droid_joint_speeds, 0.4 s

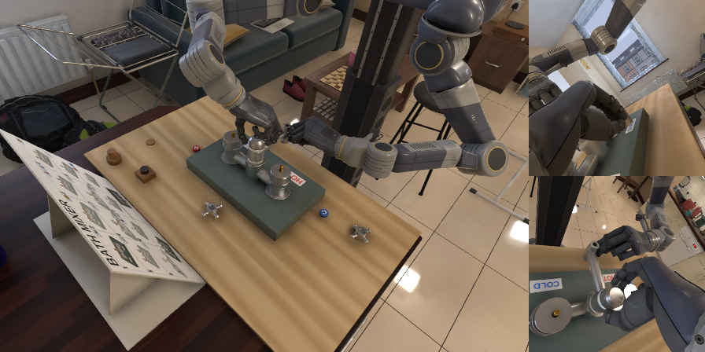R joints 12 88 -83 57 122 -97 -91, 470 0 177, -1 1 -100, -77 64 2, 40, tips 15 19 124, 24 75 125, 6 74 125, -10 40 66, -22 39 59. L joints 87 43 -110 112 117 -49 -79, 345 27 125, 13 -70 -70, -12 69 -71, 0, tips 15 -42 124, 24 -52 125, 6 -50 125, -10 -41 61, -22 -40 55. Torso joints 651. Base. Camera 938 414 713, -53 -43 -73, -68 72 7

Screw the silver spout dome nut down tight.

[0.01, 0.00, 0.01, 0.02, 0.00, 0.02, 0.04, 0.66, 0.000, 0.014, 0.000, 0.000, -0.002, 0.000, 0.000, -0.003, 0.000, 0.000, 0.000, 0.000, 0.000, 0.000, 0.000, 0.00, 0.00, 0.00, 0.00, 0.00, 0.00, 0.00, 0.99, 0.000, 0.000, 0.000, 0.000, 0.000, 0.000, 0.000, 0.000, 0.000, 0.000, 0.000, 0.000, 0.000, 0.000, 0.000, 0.000, 0.000, 0.000, 0.000]
